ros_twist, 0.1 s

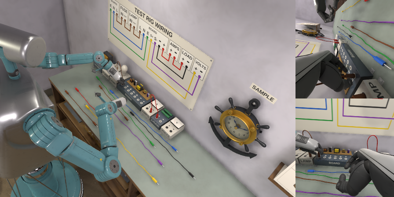R 505 -81 115, 24 58 -78, 96 -28 8, 9, tips 18 30 106, 18 65 107, 6 43 74. L 662 75 73, 55 -6 -83, 0 100 -7, 13, tips 13 -28 124, 15 -66 125, 6 -45 66. Base. Camera -46 -777 1136, 52 44 -73, 74 -66 13

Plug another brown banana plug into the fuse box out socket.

right_twist: {linear: {x: -0.135, y: 0.014, z: -0.031}, angular: {x: -0.63, y: 0.05, z: 0.23}}
right_gripper: {position: 0.010}
right_thumb: {thumb_x: 0.000, thumb_y: 0.000, thumb_z: 0.000}
right_index: {index_x: 0.000, index_y: 0.000, index_z: 0.000}
right_middle: {middle_x: 0.000, middle_y: 0.000, middle_z: 0.000}
left_twist: {linear: {x: -0.066, y: 0.010, z: 0.091}, angular: {x: 0.00, y: 0.00, z: 0.00}}
left_gripper: {position: 0.016}
left_thumb: {thumb_x: 0.000, thumb_y: 0.000, thumb_z: 0.000}
left_index: {index_x: 0.000, index_y: 0.000, index_z: 0.000}
left_middle: {middle_x: 0.000, middle_y: 0.014, middle_z: 0.034}
cmd_vel: {linear: {x: 0.000, y: 0.000}, angular: {z: 0.00}}
